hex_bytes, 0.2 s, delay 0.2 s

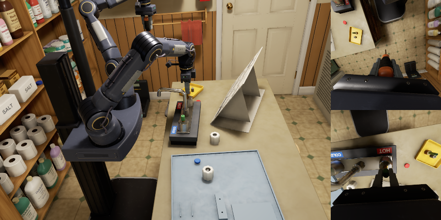R 44 716 1202, 0 100 0, 16 0 99, 17. L -149 486 1565, 0 100 -1, -90 1 43, 29. Base. Camera 867, -6 57 82, 100 10 0

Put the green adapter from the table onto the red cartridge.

810811800800800800FF2800800800800800800FFD800800800
